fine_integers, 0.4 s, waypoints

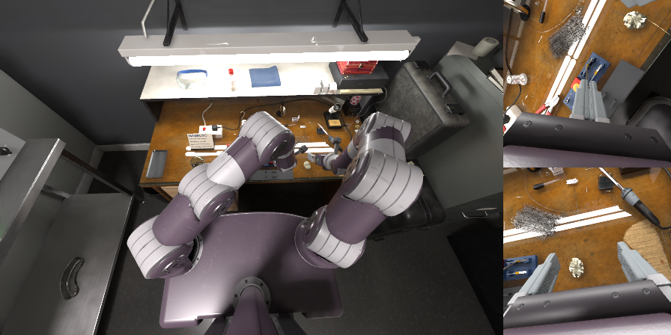R 469 -363 97, 66 -3 -75, -4 -100 0, 94. L 448 -172 120, 54 -13 -83, -82 -29 -49, 2. Base. Camera 7 -6 868, 47 -2 -88, -5 -100 0
46933,-36333,9657,29230,-630,11111,9400,44840,-17183,11980,-22242,17053,-7765,195,0,0,0

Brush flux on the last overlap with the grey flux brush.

46925,-36336,9663,29230,-628,11108,9400,44885,-17089,13789,-22247,17058,-7772,36,-10,-3,0
